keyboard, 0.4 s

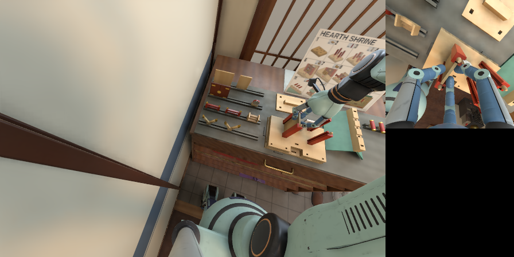R 437 498 272, -5 100 3, 95 5 -30, 20, tips 0 -18 146, 15 9 146, -15 9 147. Base. Camera 641, 0 91 42, 100 0 0

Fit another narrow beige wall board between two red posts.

> a1 r26 w2 q1
